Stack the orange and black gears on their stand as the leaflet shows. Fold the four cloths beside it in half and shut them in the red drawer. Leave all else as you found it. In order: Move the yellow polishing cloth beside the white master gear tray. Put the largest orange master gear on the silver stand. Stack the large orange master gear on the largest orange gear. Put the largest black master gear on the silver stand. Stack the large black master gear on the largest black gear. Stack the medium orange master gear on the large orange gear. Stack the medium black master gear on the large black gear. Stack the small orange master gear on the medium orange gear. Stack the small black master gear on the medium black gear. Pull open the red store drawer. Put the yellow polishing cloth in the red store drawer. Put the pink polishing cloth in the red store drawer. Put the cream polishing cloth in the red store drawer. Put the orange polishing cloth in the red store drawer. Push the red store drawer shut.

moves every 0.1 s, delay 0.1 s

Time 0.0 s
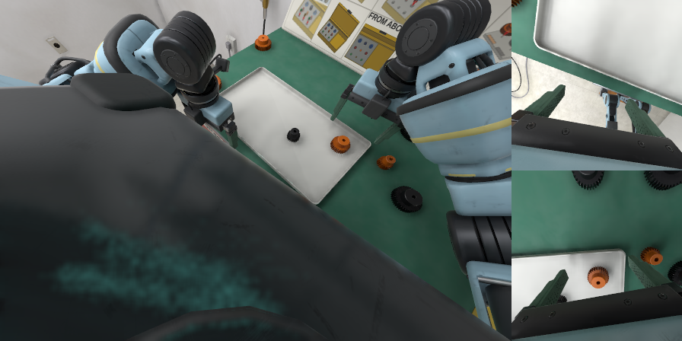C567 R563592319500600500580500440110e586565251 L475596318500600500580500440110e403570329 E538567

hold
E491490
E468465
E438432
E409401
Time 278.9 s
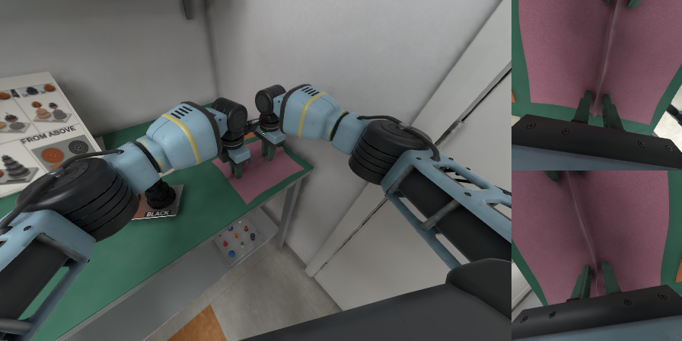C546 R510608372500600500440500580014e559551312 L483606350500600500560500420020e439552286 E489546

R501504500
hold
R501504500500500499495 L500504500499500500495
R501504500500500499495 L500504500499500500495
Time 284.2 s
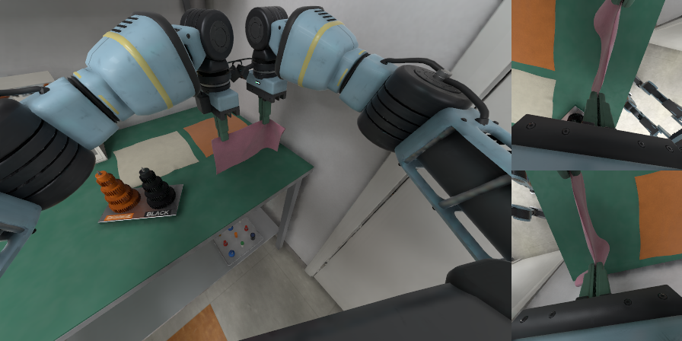C546 R506568367500600499440501580002e555530310 L479567345500600499560499420002e435531285 E489546

B462521501
B453525501
B448528502
R500500499 B446530502
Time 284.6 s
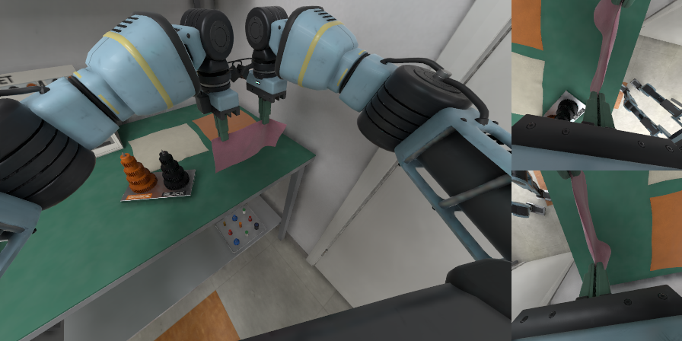C546 R506568367501600500440501580002e556530314 L479566346500600499560499420002e436531288 E489546

B447530502
B451527502
B458523502
B468517501
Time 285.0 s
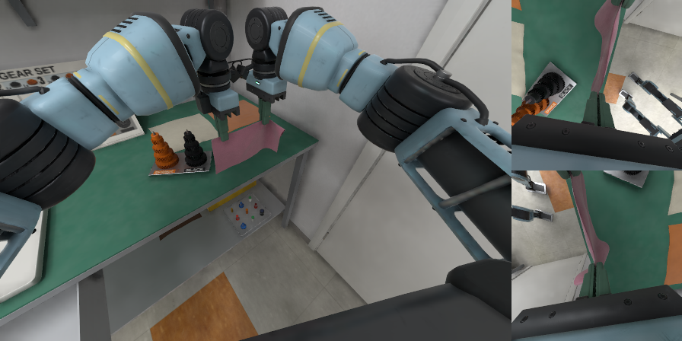C546 R506568367501600500440500580002e556530314 L479566346500600500560500420002e436532289 E489546

B480511500
B492505500
B499503502
B500505505
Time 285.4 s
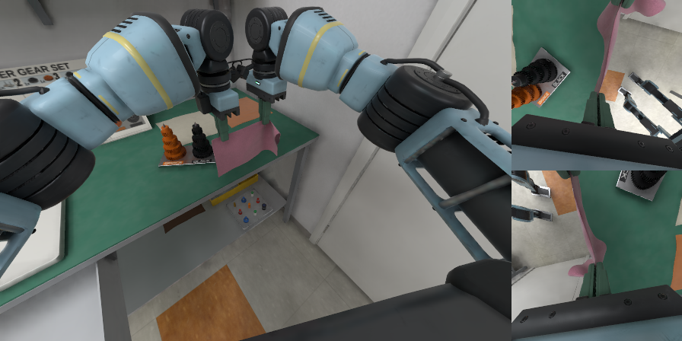C546 R506568367501600500440500580002e556530311 L479566346500600500560500420002e435532286 E489546

B498510509
B496514513
B494519516
B493523519
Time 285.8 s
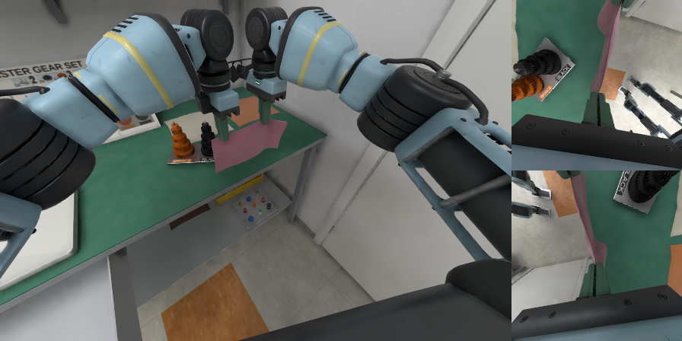C546 R506568367500600500440501580002e557530311 L479566346500600499560499420002e436532286 E489546

B493526522
B493528525
B492531527
B491534528
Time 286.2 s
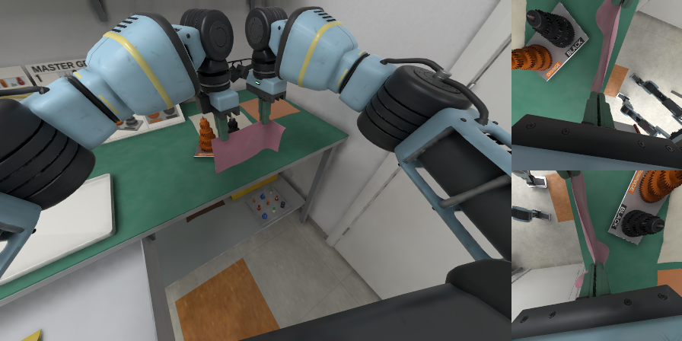C546 R506568367501600500440501580002e558530311 L479566346500600499560499420002e437531287 E489546

B490536530
B490537532
B490537533
B490538533
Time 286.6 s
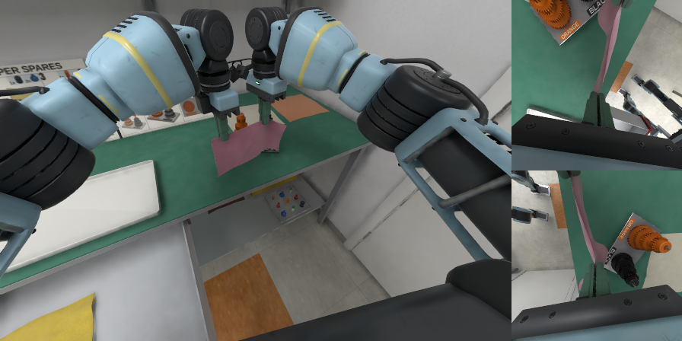C546 R506568367501600500440501580002e559530311 L479566346500600499560499420002e438532287 E489546

B490538533
B490538533
B490537532
B490536530
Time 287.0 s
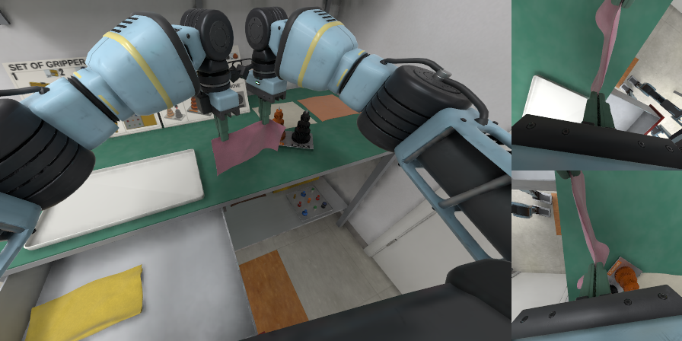C546 R506568367501600500440501580002e559530311 L479566346500600499560499420002e438532287 E489546

B491534529
B492531527
B493528525
B493526522
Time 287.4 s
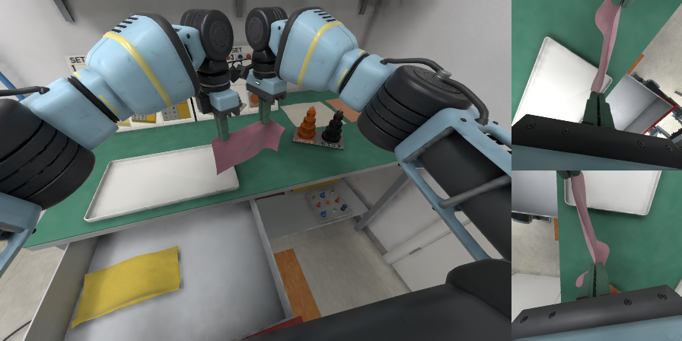C546 R506568367501600500440501580002e558530311 L479566346500600499560499420002e437532287 E489546

B494523519
B495519516
B496514513
B497510510
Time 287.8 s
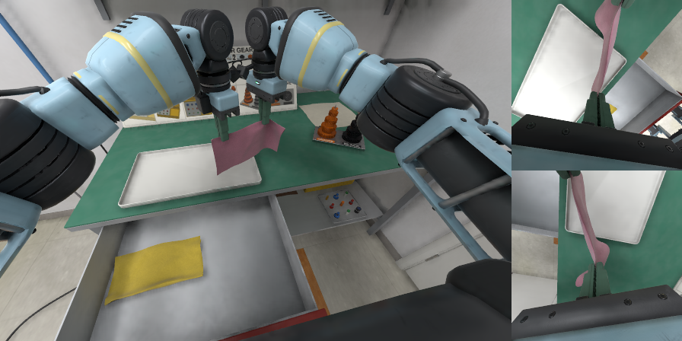C546 R506568367501600500440501580002e557530311 L479566346500600499560499420002e436532286 E489546

R501500501500499501500 B499506506
R501500500
R501500500500500500500
hold
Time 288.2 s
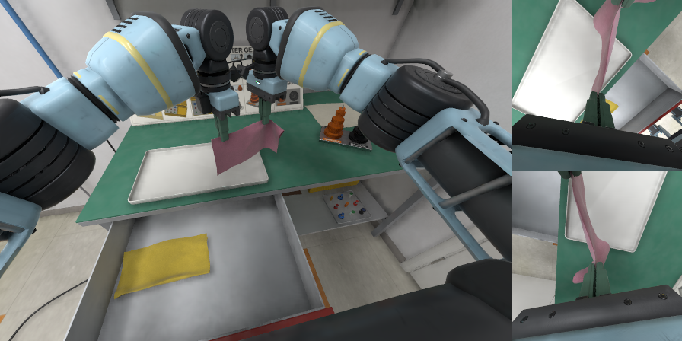C546 R506568367500600500439500580002e556530311 L479566346500600499560499420002e435532285 E489546

R500500500
hold
hold
hold
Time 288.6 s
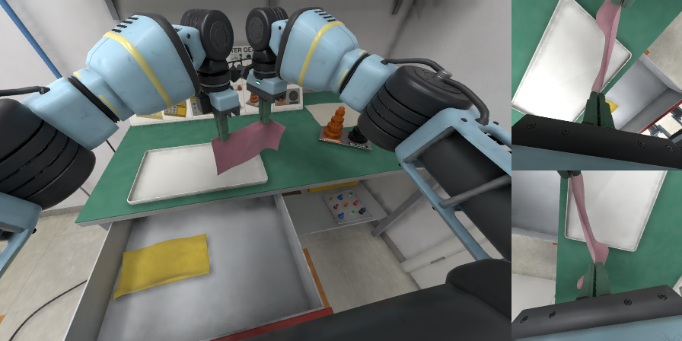C546 R506568367500600500440500580002e556530311 L479566346500600499560499420002e435532285 E489546

hold
hold
E510508
E530522
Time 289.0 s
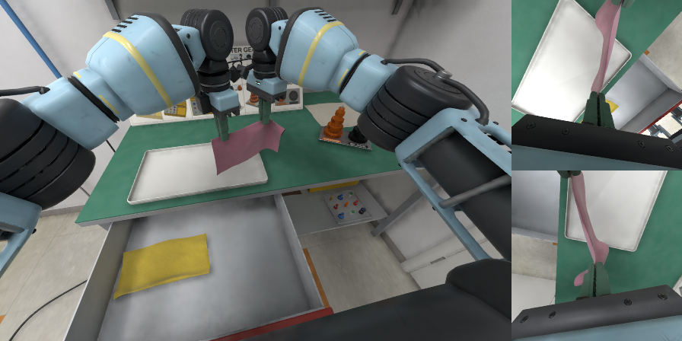C546 R506568367500600500440500580002e556530311 L479566346500600499560499420002e435532285 E489546

E546535
E546535
hold
hold
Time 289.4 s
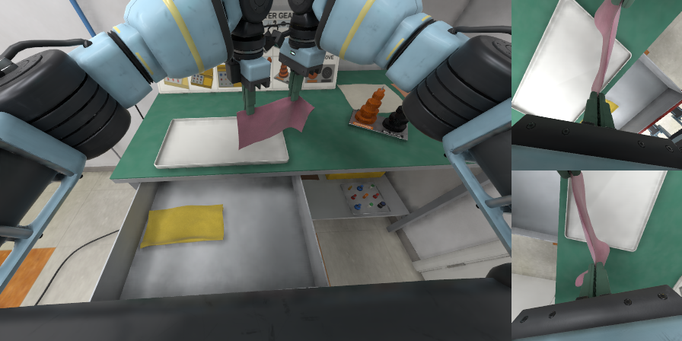C553 R529566366500600500454500589002e568528302 L498564349500600499546499411002e445529297 E498553

hold
hold
hold
hold
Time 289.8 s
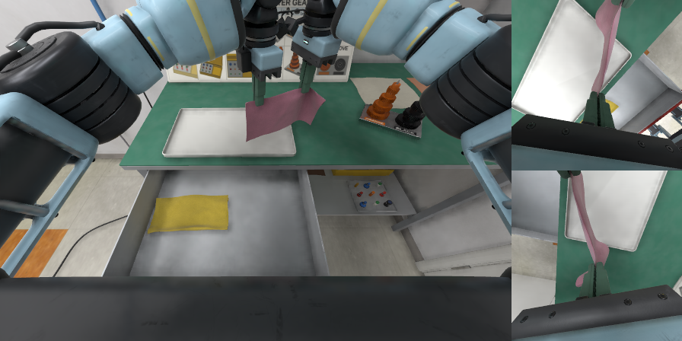C555 R533565365500600500457500590002e570527300 L502564350500600499543499410002e447529299 E500554

hold
hold
hold
hold
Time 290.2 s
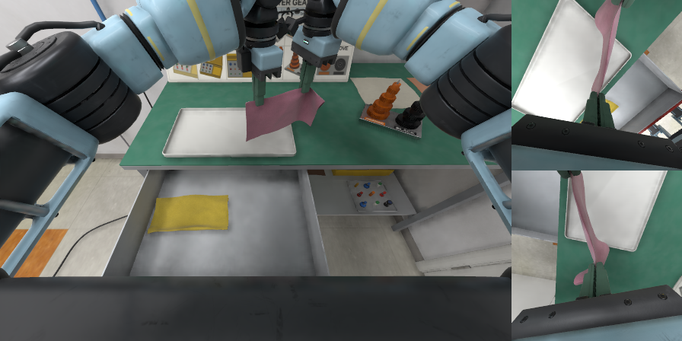C555 R533565365500600500457500590002e570527300 L502564350500600499543499410002e447529299 E500554

hold
hold
hold
hold
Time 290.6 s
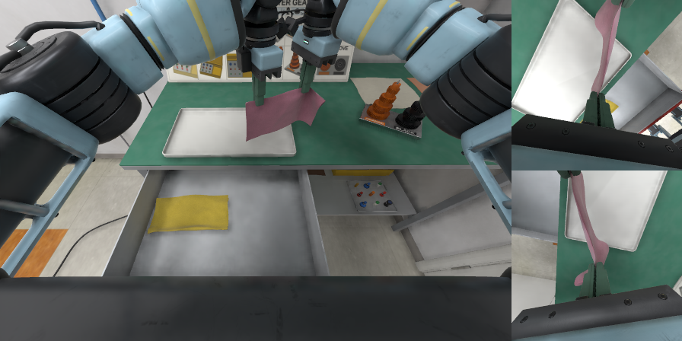C555 R533565365500600500457500590002e570527300 L502564350500600499543499410002e447529299 E500554

hold
hold
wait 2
R499500497500501500500 L499500498500501500500
R499500494500502500500 L498500496500502500500
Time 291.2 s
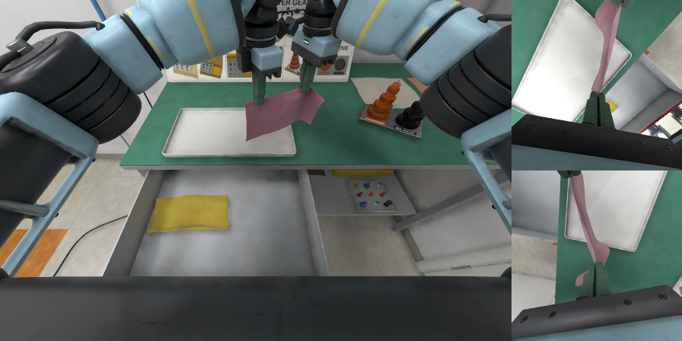C555 R533565365500600500457500590002e570527300 L502564350500600499543499410002e447529299 E500554

R498500489500504500500 L497500494500504500500
R497500484500506500500 L496501492500506500500
R497501480500507500500 L494501489500507500500
R496501477500508500500 L494501487500508500500e483500501
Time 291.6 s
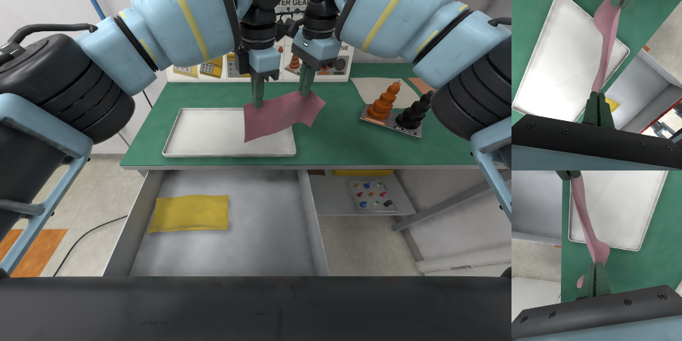C555 R532565361501600500462500593002e575528300 L501564347500600500537500407002e443530300 E500554

R495501476499509500500e518502496 L493501487500509500500e483493500
R496500476499509501500e517497496 L493500486499509500500
R496500476500509501500e516493496 L494500486499509499500
R496502476500509500500e516495495 L494502486499509500500
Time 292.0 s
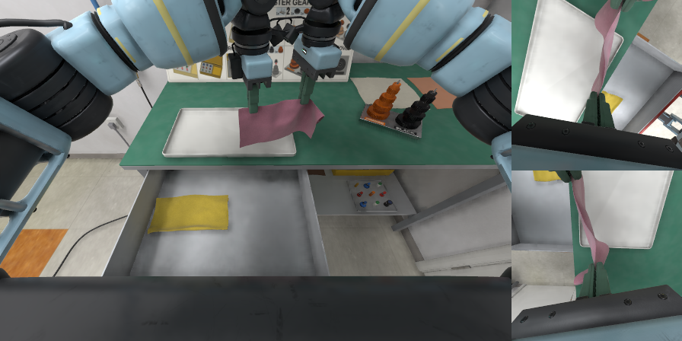C555 R530565351500600500474500597002e584529298 L498564342500600500525500403002e436528300 E500554

R495500477500509500500 L493500488500509500500e486496499
R495501476499509500500 L493501487500509500500e484492498
R496501476499509500500 L493501487500509500500e485494498
R496501477500509500500 L494501487500508500500
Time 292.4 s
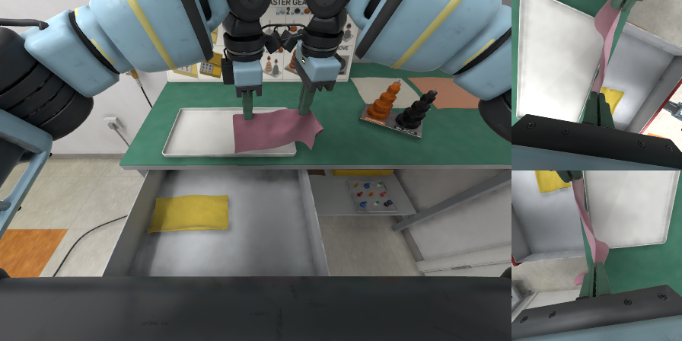C555 R528566340500600500488500599002e589528296 L495564336500600500512500401002e429527299 E500554

R496504478500508500500 L494504486500507500500
R496506479499506500500 L495507486500506500500
R497510481499504500500 L496510486499505500500
R498514483500503500500 L497514486
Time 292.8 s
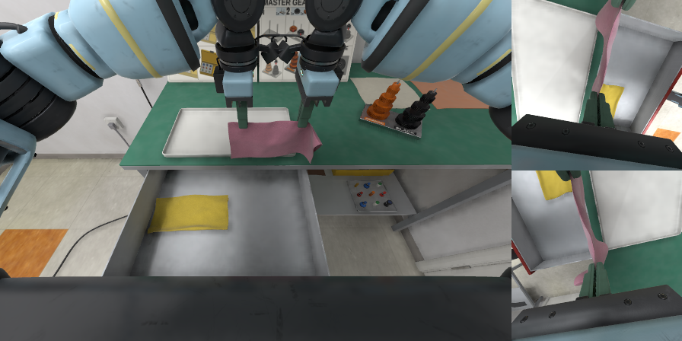C555 R526568331500600500499500600002e593529295 L493566330500600500501500400002e424528298 E500554

R498518485 L498517485
R498519486 L498519485
R498520488 L498520487
R499521490 L499521490500501500500
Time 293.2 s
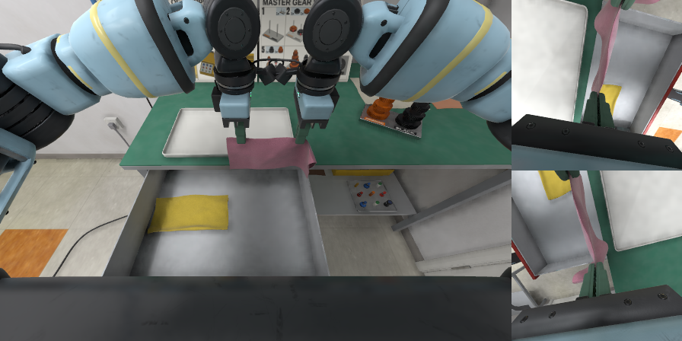C555 R526574324500600500502500600002e596533295 L492573324500600500499500400002e420533298 E500554

R499521493 L500521493e494508499
R499522496 L500522496
R500523498 L500523498
R500525500 L500524499
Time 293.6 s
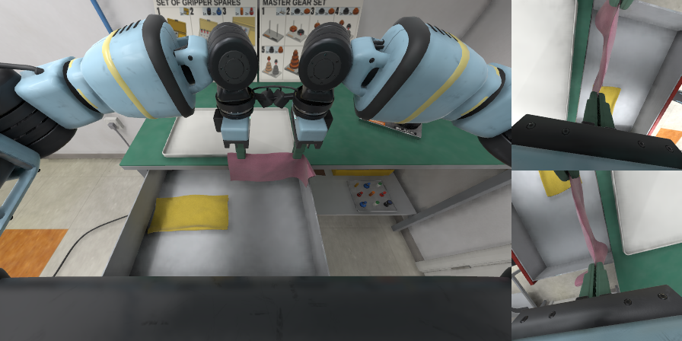C555 R525584321500600500501500600002e597538294 L491582321500600500499500400002e418537298 E500554

R500524501e502509499 L500524500
R500524501 L500524501
R500524502 L500524502
R500524502 L500525501
